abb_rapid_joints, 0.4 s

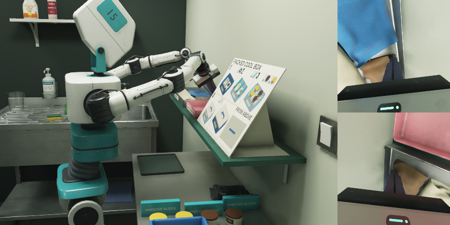R joints 104 -8 -83 43 -101 67 -33, 687 114 368, 57 30 -76, -82 15 -56, 2. L joints 108 33 -94 56 -71 68 -83, 704 200 365, 47 -37 -80, 82 -15 55, 2. Torso joints 408. Base. Camera -81 -1372 673, 31 92 -24, 95 -32 1
T_ROB_R: MoveAbsJ [104.4,-7.7,-83.1,42.6,-100.6,67.0,-33.2], vmax, fine, tool0;
T_ROB_R: g_MoveTo 2.1;
T_ROB_L: MoveAbsJ [108.5,32.9,-94.1,55.6,-70.8,68.0,-83.1], vmax, fine, tool0;
T_ROB_L: g_MoveTo 2.1;
Set_torso [408.4];
Set_base [0.0,0.0,0.0];

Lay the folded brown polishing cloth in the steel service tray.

T_ROB_R: MoveAbsJ [103.6,-8.5,-83.3,40.6,-100.5,66.5,-34.6], vmax, fine, tool0;
T_ROB_R: g_MoveTo 0.0;
T_ROB_L: MoveAbsJ [107.5,31.7,-94.1,53.6,-70.8,68.0,-84.1], vmax, fine, tool0;
T_ROB_L: g_MoveTo 0.0;
